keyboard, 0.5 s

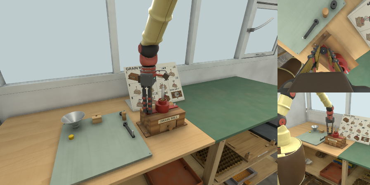R 43 315 566, 1 100 -1, 34 1 94, 27. Base. Camera 428, -1 38 92, 100 2 0

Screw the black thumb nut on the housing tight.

> i1 e58 x8
